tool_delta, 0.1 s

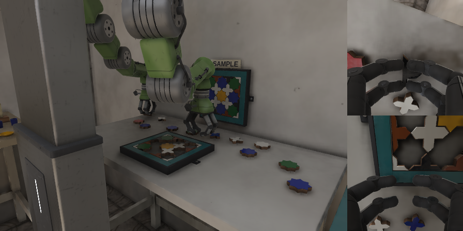R 103 303 862, 0 100 -1, -75 0 66, 22, tips 18 -19 130, 18 18 130, -18 19 130, -18 -19 131. L -157 335 1319, 0 100 0, 45 0 89, 3, tips 18 9 130, 18 -9 130, -18 -10 130, -18 9 131. Base. Camera 362, 0 25 97, 100 1 0

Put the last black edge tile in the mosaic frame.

R454474499500499498499t500501500i500500500m500500500r500500500 L480466473500500503497t500496497i500507496m500508496r500492495
